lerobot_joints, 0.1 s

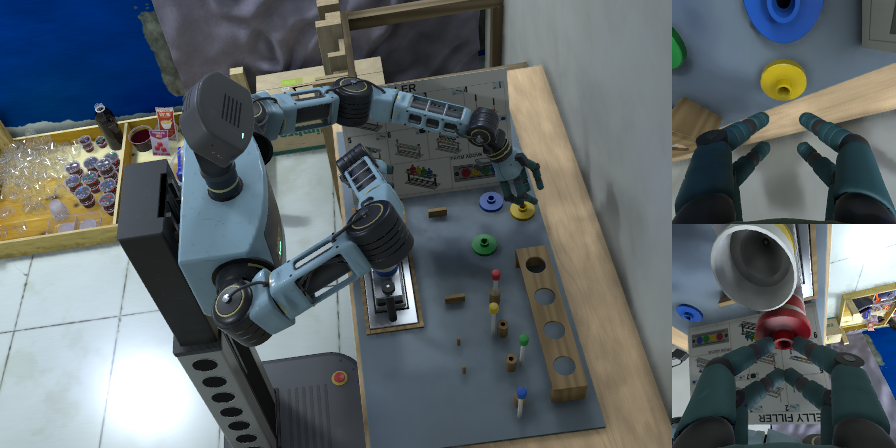R joints 111 -7 -110 102 -95 36 131, 330 220 207, 13 52 -84, -97 26 1, 16, tips 19 -16 130, 19 16 130, -19 6 126, -19 -6 126. L joints 66 31 -74 54 -102 48 79, 692 207 85, 46 -27 -85, 51 86 0, 31, tips 19 23 131, 19 -23 131, -19 -23 131, -19 23 131. Torso joints 740. Base. Camera 335 -988 1601, -6 62 -79, 99 -8 -14
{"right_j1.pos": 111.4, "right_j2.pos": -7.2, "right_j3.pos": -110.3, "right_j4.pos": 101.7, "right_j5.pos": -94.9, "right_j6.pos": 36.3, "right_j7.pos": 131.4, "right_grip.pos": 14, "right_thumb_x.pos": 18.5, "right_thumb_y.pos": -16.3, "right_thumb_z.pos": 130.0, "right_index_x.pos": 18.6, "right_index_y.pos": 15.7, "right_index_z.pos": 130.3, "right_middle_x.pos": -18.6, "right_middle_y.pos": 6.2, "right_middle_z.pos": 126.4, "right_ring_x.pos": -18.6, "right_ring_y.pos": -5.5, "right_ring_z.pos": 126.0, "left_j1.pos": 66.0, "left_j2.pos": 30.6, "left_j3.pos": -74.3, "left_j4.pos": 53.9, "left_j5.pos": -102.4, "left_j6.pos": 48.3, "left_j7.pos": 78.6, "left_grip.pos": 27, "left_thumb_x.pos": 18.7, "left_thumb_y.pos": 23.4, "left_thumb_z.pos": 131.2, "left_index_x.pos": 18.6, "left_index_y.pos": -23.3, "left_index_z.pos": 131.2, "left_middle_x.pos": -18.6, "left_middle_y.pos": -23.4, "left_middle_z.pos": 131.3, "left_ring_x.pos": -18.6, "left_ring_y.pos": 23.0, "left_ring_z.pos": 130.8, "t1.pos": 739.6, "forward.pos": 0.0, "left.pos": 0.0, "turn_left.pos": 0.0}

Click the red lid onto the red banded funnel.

{"right_j1.pos": 111.4, "right_j2.pos": -7.2, "right_j3.pos": -110.4, "right_j4.pos": 101.7, "right_j5.pos": -95.0, "right_j6.pos": 36.2, "right_j7.pos": 131.5, "right_grip.pos": 18, "right_thumb_x.pos": 18.5, "right_thumb_y.pos": -19.3, "right_thumb_z.pos": 130.0, "right_index_x.pos": 18.6, "right_index_y.pos": 18.7, "right_index_z.pos": 130.3, "right_middle_x.pos": -18.6, "right_middle_y.pos": 12.2, "right_middle_z.pos": 127.4, "right_ring_x.pos": -18.6, "right_ring_y.pos": -11.5, "right_ring_z.pos": 127.0, "left_j1.pos": 64.4, "left_j2.pos": 29.0, "left_j3.pos": -74.4, "left_j4.pos": 50.9, "left_j5.pos": -102.3, "left_j6.pos": 46.2, "left_j7.pos": 77.4, "left_grip.pos": 28, "left_thumb_x.pos": 18.7, "left_thumb_y.pos": 23.2, "left_thumb_z.pos": 131.1, "left_index_x.pos": 18.6, "left_index_y.pos": -23.3, "left_index_z.pos": 131.6, "left_middle_x.pos": -18.6, "left_middle_y.pos": -23.7, "left_middle_z.pos": 131.4, "left_ring_x.pos": -18.6, "left_ring_y.pos": 23.1, "left_ring_z.pos": 131.3, "t1.pos": 739.5, "forward.pos": 0.0, "left.pos": 0.1, "turn_left.pos": 0.0}
